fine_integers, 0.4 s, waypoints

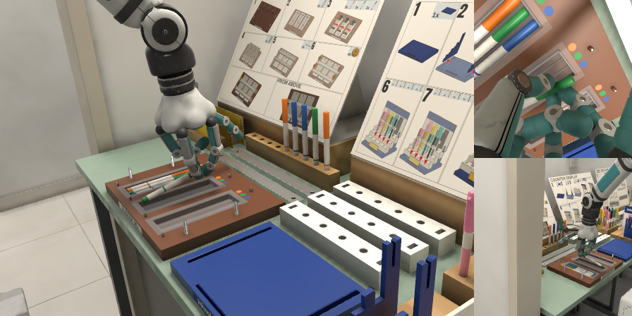R 512 -123 59, 11 -1 -99, 0 -100 1, 8, tips 0 -10 146, 110 -36 130, 8 11 146, -7 11 147, 20 7 93. Base. Camera 205 -822 392, 45 81 -39, 85 -52 -9
51172,-12301,5898,31306,23,1743,835,0,-1041,14635,10993,-3561,13041,762,1087,14648,-706,1073,14700,2006,662,9328,0,0,0

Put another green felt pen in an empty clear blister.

51172,-12301,4898,31322,29,1617,0,0,-144,14129,11111,-3587,12941,458,310,14199,-354,186,14194,2005,655,9371,7,31,0
